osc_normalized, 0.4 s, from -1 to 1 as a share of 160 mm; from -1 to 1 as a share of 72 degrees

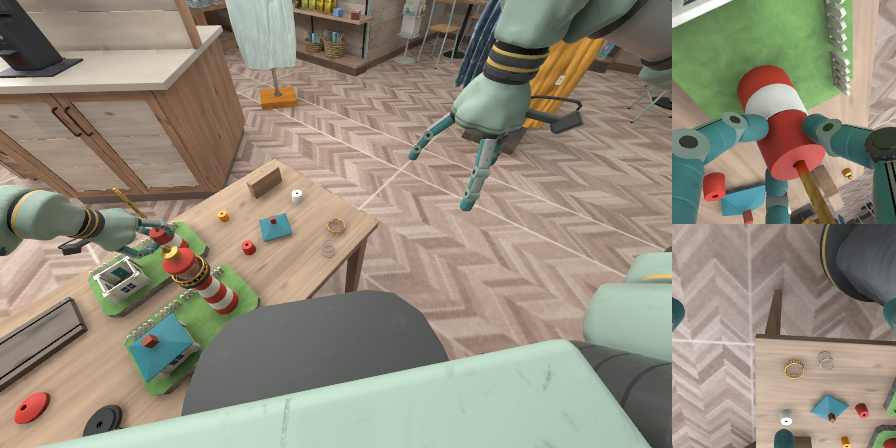R 383 -280 1082, 0 0 -100, -23 97 0, 142, tips 0 -82 147, 71 41 147, -71 41 147. L 511 402 852, 41 -14 -90, 61 77 16, 37, tips 0 24 147, 19 -11 147, -26 -22 149. Base. Camera 99 -12 1339, 61 -10 -79, -17 -99 0

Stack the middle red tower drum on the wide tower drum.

[0.000, 0.000, 0.000, 0.000, 0.000, 0.000, -1.00, 0.000, 0.000, 0.000, 0.000, 0.000, 0.000, 0.000, 0.000, 0.000, 0.000, 0.000, 0.000, 0.000, 0.000, 0.000, 0.44, 0.000, 0.184, 0.022, -0.007, 0.000, 0.000, -0.112, -0.114, 0.027, 0.000, 0.000, 0.000]
